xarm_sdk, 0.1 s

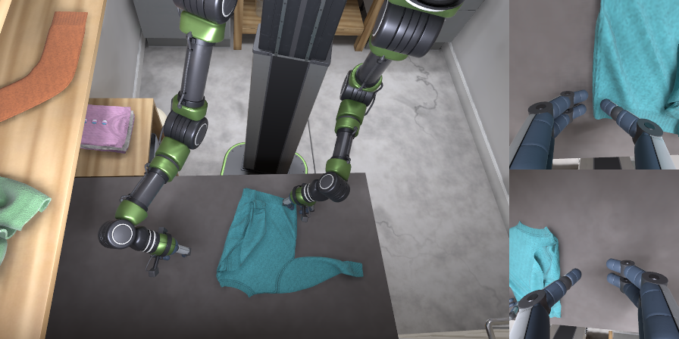R 563 -239 120, -2 21 -98, 10 -97 -21, 36, tips 0 -27 146, 12 26 147, -12 26 147. L 312 122 26, 0 0 -100, 8 -100 0, 18, tips 0 18 144, 12 -17 146, -12 -18 146. Base. Camera 734 -39 1186, -42 -1 -91, -17 98 7
right.set_servo_cartesian([562.8, -238.9, 120.2, -168.1, 0.0, 5.9])
right.set_gripper_position(240)
right.move_thumb(0.0, -27.0, 145.6)
right.move_index(11.5, 26.0, 146.7)
right.move_middle(-11.5, 25.5, 146.9)
left.set_servo_cartesian([312.0, 122.4, 25.6, -179.9, 0.2, 4.3])
left.set_gripper_position(121)
left.move_thumb(0.0, 17.5, 144.4)
left.move_index(11.5, -17.0, 145.9)
left.move_middle(-11.5, -18.2, 146.3)
base.move(0.0, 0.0, 0.0)

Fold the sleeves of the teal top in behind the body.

right.set_gripper_position(241)
right.move_thumb(0.0, -26.9, 145.6)
right.move_index(11.5, 26.1, 146.7)
right.move_middle(-11.5, 25.6, 146.8)
left.set_servo_cartesian([312.9, 122.1, 16.2, -180.0, 0.1, 4.4])
left.set_gripper_position(135)
left.move_thumb(0.0, 19.1, 146.0)
left.move_index(11.5, -17.9, 146.8)
left.move_middle(-11.5, -18.4, 146.6)
